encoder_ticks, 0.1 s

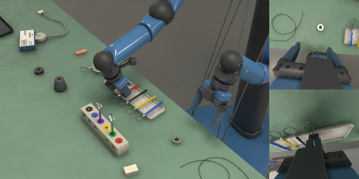R joints -14 50 39 5 -113 11, 584 -72 23, -42 -3 -91, 7 -100 0, 10. L joints 6 0 132 3 -109 -5, 464 248 97, 39 0 -92, 0 -100 0, 94. Torso joints 635. Camera 1256 1006 1227, -40 -61 -68, -83 55 0
1888,2613,2488,2102,764,2174,10,2119,2049,3550,2077,806,1993,94,635

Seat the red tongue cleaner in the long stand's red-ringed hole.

1888,2612,2488,2102,765,2173,0,2119,2050,3550,2077,806,1993,94,635
